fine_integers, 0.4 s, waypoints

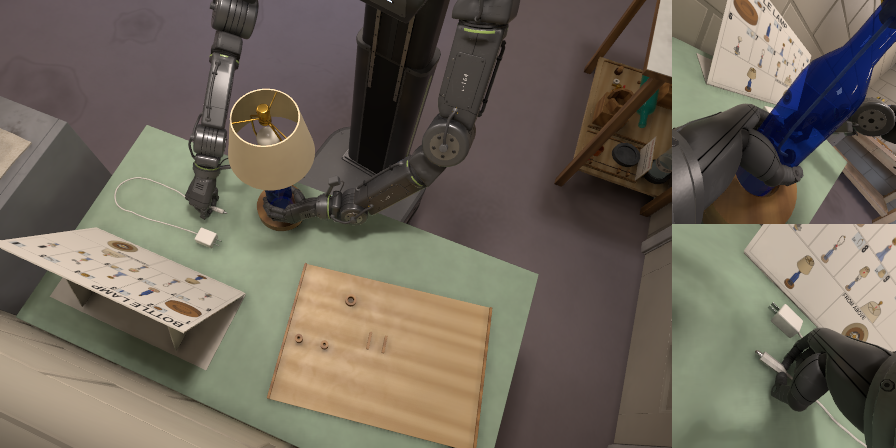R 527 -162 -3, 0 0 -100, 98 19 0, 0, tips 15 29 90, 16 46 91, 5 37 54, -8 34 49, -18 33 44. L 424 -28 67, -13 -97 -19, -99 13 0, 41, tips 12 -11 103, 17 -64 104, 4 -65 105, -11 -69 102, -23 -79 90. Base. Camera 789 371 1126, -33 -20 -92, -56 83 2
52718,-16152,-263,-20047,-24179,-26,0,1480,2943,8982,1589,4595,9124,533,3682,5411,-818,3391,4879,-1783,3314,4424,42439,-2809,6681,12417,-14197,10273,4147,1199,-1088,10350,1738,-6449,10431,389,-6541,10517,-1075,-6927,10208,-2340,-7861,9041,0,0,0

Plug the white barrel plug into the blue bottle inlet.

52128,-16001,1704,-20046,-24177,-25,52,1558,3503,8759,1675,4086,8864,533,3783,5226,-824,3413,4855,-1785,3415,4328,42417,-2800,6690,12414,-14177,10234,2682,1264,-4762,9354,1673,-4454,10028,332,-5404,10183,-978,-6306,10131,-2357,-7833,9046,37,-21,-1
